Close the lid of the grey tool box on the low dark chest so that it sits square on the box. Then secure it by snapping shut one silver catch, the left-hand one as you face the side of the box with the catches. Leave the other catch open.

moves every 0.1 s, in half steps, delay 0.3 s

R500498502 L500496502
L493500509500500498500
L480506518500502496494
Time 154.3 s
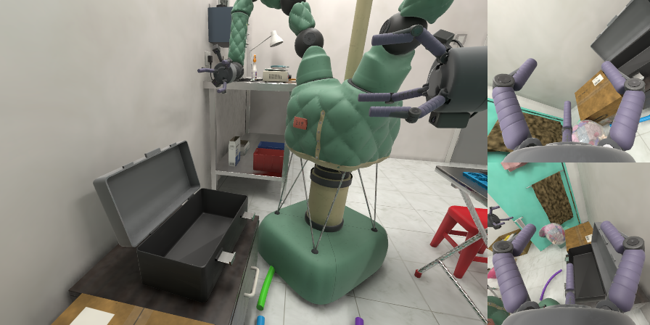C520 R474501476471507404406477526102e508413552 L546503343404507528528540587102e622424368

L457516534497504492500
L436526548497506488495
L417534564495506484500
L406538573494506482495
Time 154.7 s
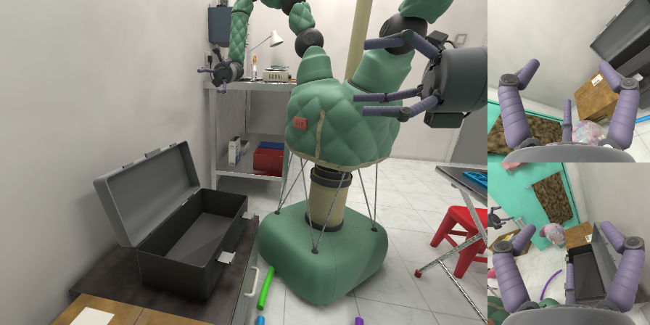C520 R473501476471507404406477526102e508413552 L543504344404508528529540587096e622424368

L400542577494508480500
R502496502 L398542577494508478495
L399542579494508478500
L399542579494508478495
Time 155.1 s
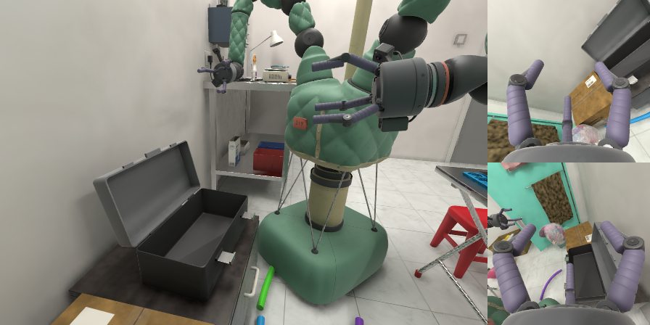C520 R473501476471507404406477526102e508413552 L529510355407518532536539584086e614423369

L399542579494508480500
L396542578494508480496
L396542576494508480500
L398542577494508480495
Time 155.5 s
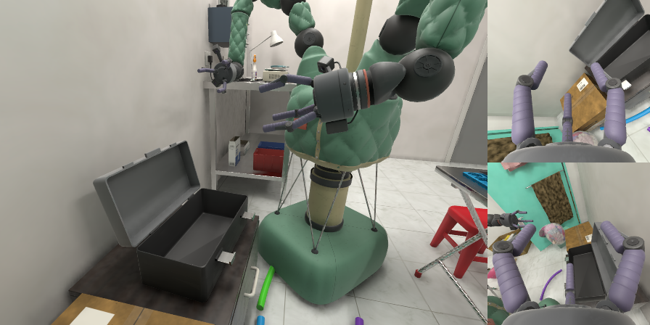C520 R473501476471507404406478526102e508413552 L509519370412532536547537581076e599424372

L398542577494506480500
L398542577494506480495
L398542577494506478500
L398542575494508480496
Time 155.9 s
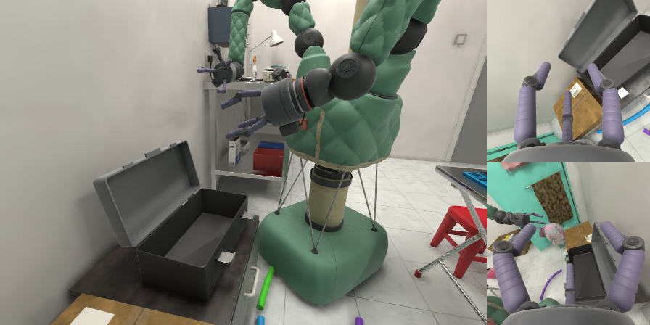C520 R473501476471507404406478526102e508413552 L493526382418542539554534577066e588426375

L398542575494508480500
L396542576494508480495
L396540576494508480500
L396540576494506480495
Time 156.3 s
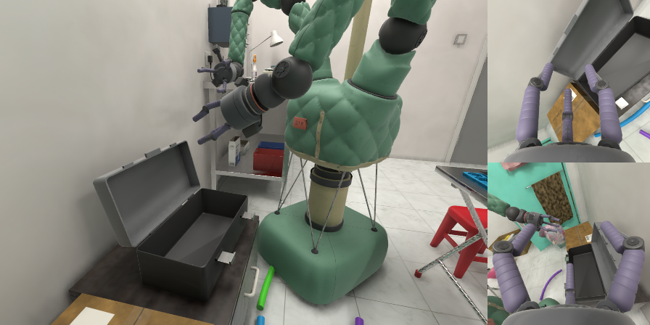C520 R473501476471507404406478527102e508413552 L473535397427554542562528573057e568431383

L398540575494506480500
L398540575494506480500
L402544571494508482497
L410548566494506482500
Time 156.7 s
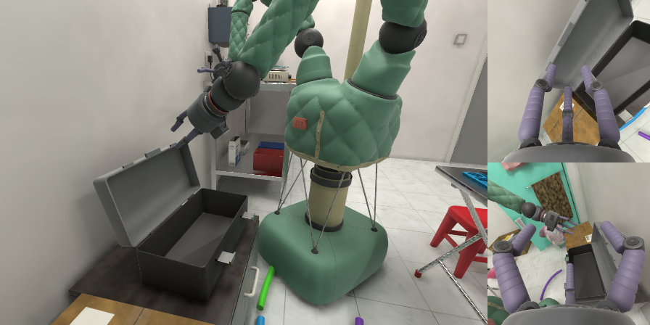C520 R473501476471507404406478527102e508413552 L457542409435563543568523569046e555436389

L428548553497506484500
L449540539497504488500
L472528521
hold
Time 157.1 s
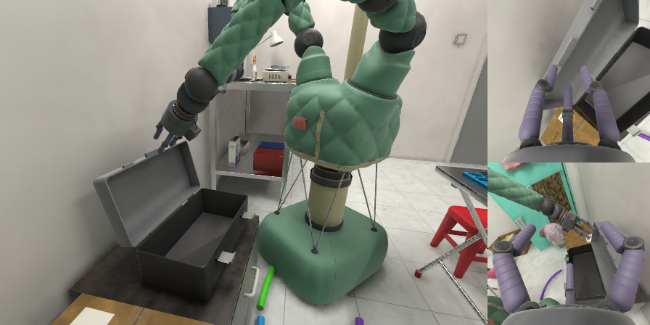C520 R473501476471507404406478527102e508413552 L440551422445571543574517565043e540446400

L498502502
L502498500500500500500
hold
hold
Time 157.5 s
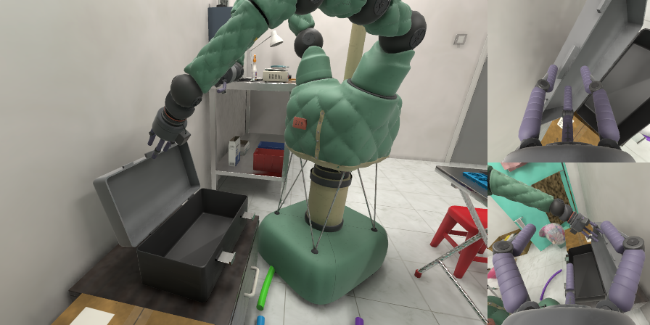C520 R473501476471507404406478526102e508413552 L435556426448574544576515564043e534454406

L502498500
L495508507
L487520513
L478534522
L474540524
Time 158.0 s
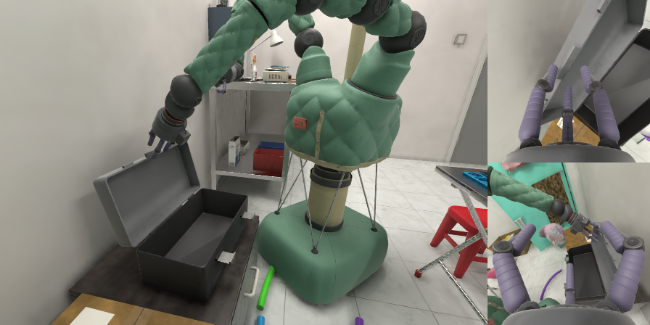C520 R473501476471507404406478526102e508413552 L435556426449574544576515564043e534455406

L476536524
L483528518
L505510508
L524494496502500502500
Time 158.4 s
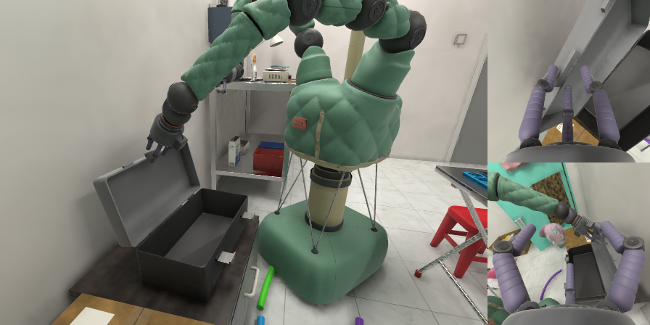C520 R473501476471507404406478526102e508413552 L432561429449574544576515564043e531461409

L545482486502500504500
L561480483504502504497
L578480477505502506500
L594482472507504507494
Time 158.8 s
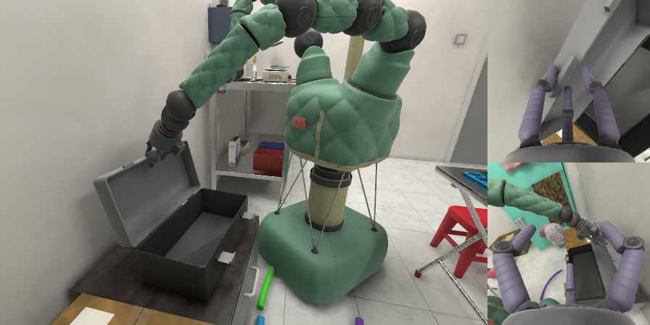C520 R473501476471507404406478526102e508413552 L431565431449574544576515564043e530465410

L606490468507504509500
L611500466507504509496
L611512466509504511500
L610524468509506511496
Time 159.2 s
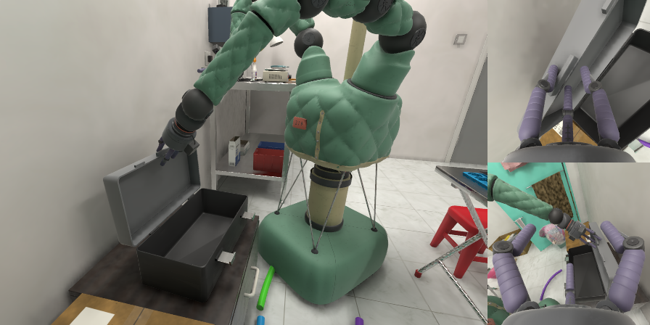C520 R473501476471507404406478526102e508413552 L442561427447571546576516563038e536455403

L606534468509506513500
L602544471507506513497
L596554471507504513500
R502500498500500500496 L590562474507504515500
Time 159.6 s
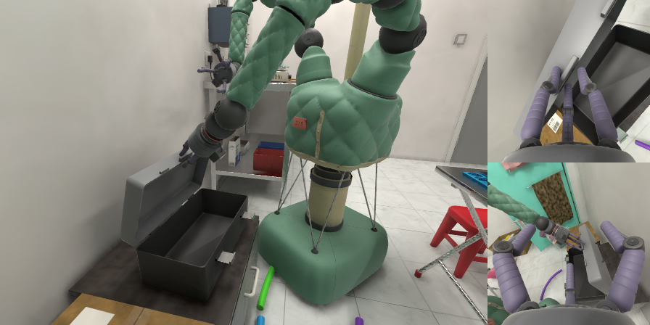C520 R473501476471507404406478526102e508413552 L461563421443564551576518562030e547452392

R503508486502500498500 L584570474509504515497
R501522472505500493487 L578578477510506517500
R501544448511500489500 L570584480508506517500
R500564430515500483477 L563590482508506517500
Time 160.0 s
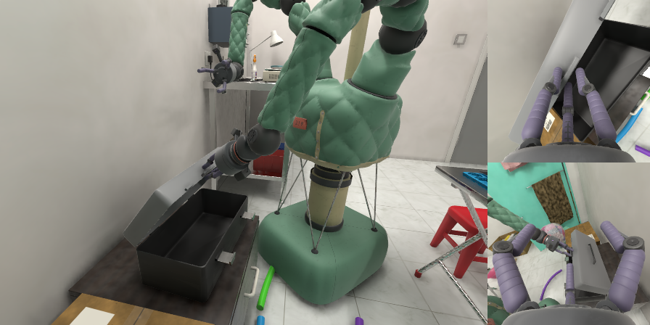C520 R473501476471507404406478526102e508413552 L478571416439556556576522561027e556460383

R502578411516500480500 L551592485508504517500
R502586405518500478489 L543592486507504515500
R501590401520500476500 L531586489507504515500
R501592400522500476486 L524576494505504514500
